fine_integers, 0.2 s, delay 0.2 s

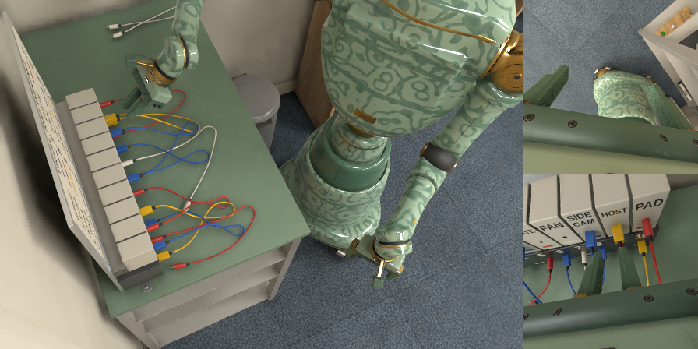R 466 -520 995, 60 -40 -70, -55 -83 0, 22. L 431 197 789, 0 0 -100, 0 -100 0, 110. Base. Camera 934 41 2041, -42 -16 -89, -50 87 8
46596,-51967,99489,25890,-7849,10943,2188,43116,19743,78932,31412,2,-24,11000,0,0,0

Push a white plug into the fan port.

40704,-56880,98982,26104,-7449,10887,2188,43124,19767,78925,31419,1,-14,11000,5,2,5
